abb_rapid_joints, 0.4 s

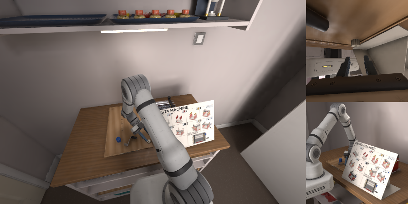R joints -24 51 102 -13 84 -7, 404 94 926, -66 -54 -53, 64 -77 0, 35. Torso joints 569. Base. Camera 6 135 1608, 73 -14 -67, -18 -98 0
MoveAbsJ [-23.6,51.4,102.2,-13.5,83.6,-7.1], vmax, fine, tool0;
g_MoveTo 35.5;
Set_torso [569.2];
Set_base [0.0,0.0,0.0];

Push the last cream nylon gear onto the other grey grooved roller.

MoveAbsJ [-23.6,53.7,101.4,-13.6,82.1,-6.6], vmax, fine, tool0;
Set_base [0.1,0.0,0.0];
